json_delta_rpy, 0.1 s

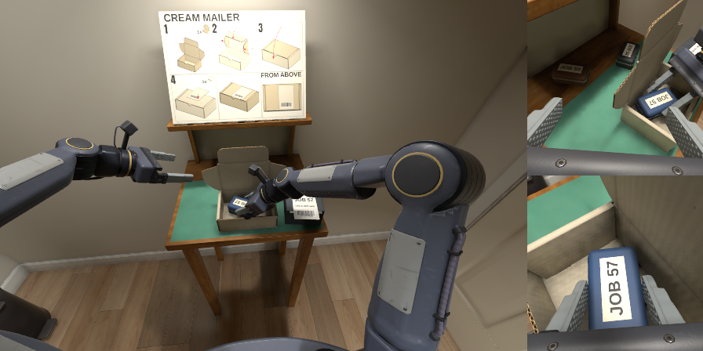R 532 15 43, 33 61 -72, 88 -48 0, 56. L 548 191 208, 48 -68 -55, -82 -57 0, 110. Camera 57 -7 596, 74 -7 -67, -9 -100 0

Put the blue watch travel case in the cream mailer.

{"right": {"position": {"x": 0.2, "y": -0.4, "z": -0.6}, "grip": 0.63}}
